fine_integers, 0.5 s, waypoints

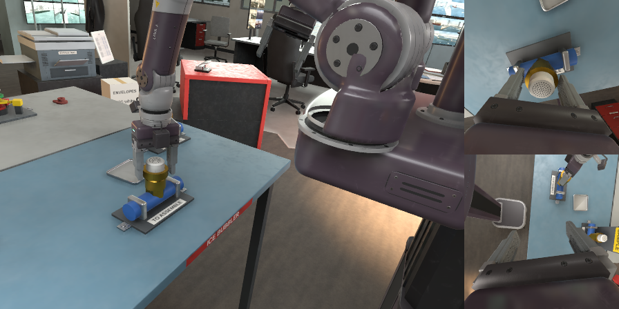R 321 -172 366, 9 46 -88, 94 25 23, 94. L 464 124 107, 0 0 -100, -46 -89 0, 68. Base. Camera 1 617 490, 42 -79 -44, -85 -51 11
32094,-17195,36602,-16894,-23153,-6489,9400,46356,12404,10733,-30511,7366,75,6794,0,0,0

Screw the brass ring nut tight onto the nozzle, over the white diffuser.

32109,-17205,36599,-16898,-23162,-6479,9400,46422,12428,10777,-30831,5947,96,4915,-1,-2,-1
